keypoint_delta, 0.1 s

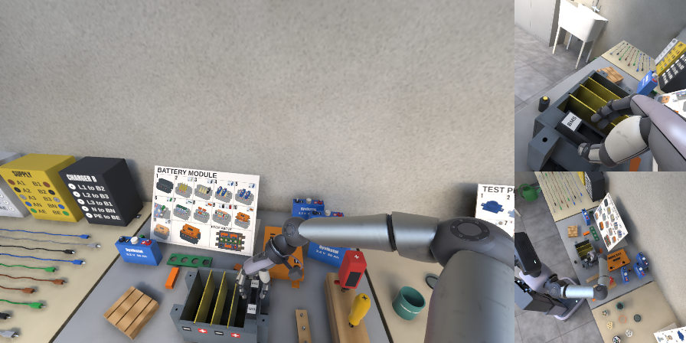R -11 543 280, -4 93 -35, -99 1 13, 32, tips 13 17 105, 20 61 106, 5 62 105, -9 34 55. Base. Head -18 32. Camera 669, 0 53 85, 100 0 0

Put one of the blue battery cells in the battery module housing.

R509469509504500499495502505t500499500i500501500m500500500r500500499 B500500500
